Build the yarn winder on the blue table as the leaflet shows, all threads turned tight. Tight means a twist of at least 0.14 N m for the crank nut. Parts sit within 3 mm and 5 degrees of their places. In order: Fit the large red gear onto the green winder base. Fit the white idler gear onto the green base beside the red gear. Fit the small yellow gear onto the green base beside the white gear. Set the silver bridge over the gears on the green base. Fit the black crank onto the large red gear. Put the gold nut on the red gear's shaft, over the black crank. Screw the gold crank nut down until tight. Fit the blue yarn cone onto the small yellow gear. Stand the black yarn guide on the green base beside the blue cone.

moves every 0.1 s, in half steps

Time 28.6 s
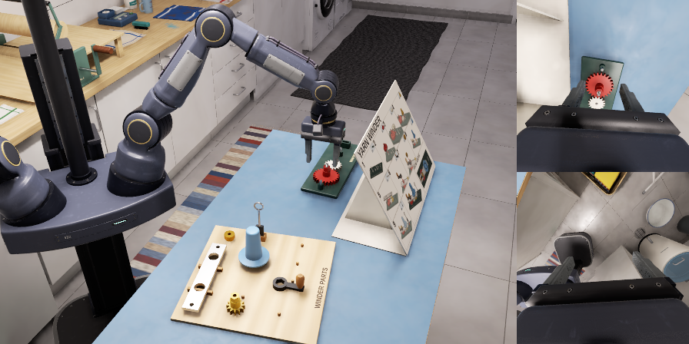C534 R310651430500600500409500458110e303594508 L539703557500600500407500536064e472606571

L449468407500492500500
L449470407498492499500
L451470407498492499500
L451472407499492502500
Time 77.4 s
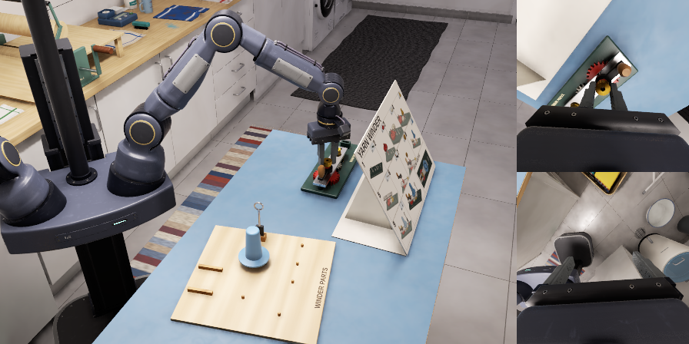C534 R310651430500600500409500458110e303594508 L544708565499600499401499485026e477611574

L500502500498608499500
L500502500498608499500
L500502500499608497500
L498502499499610497500
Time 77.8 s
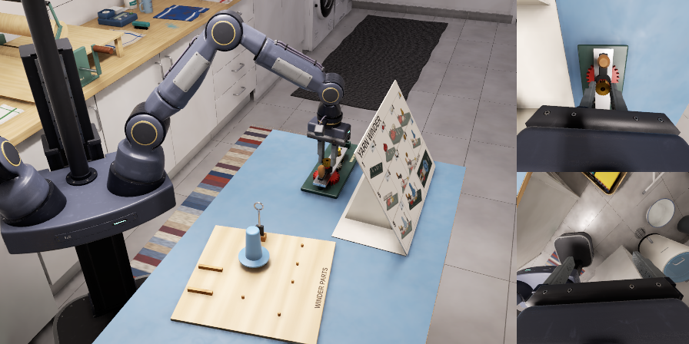C534 R310651430500600500409500458110e303594508 L544708565499600499413500549026e477611577

L498502499498602499500e501506523
L498502499498568499500
hold
hold
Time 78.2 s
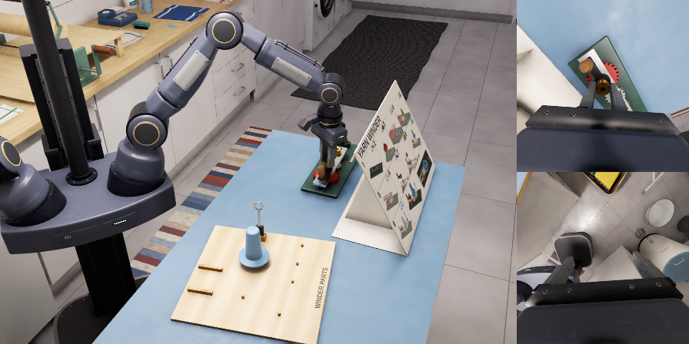C534 R310651430500600500409500458110e303594508 L544708565499600500454500589026e477612580

hold
L498502499498502499511
hold
hold
hold
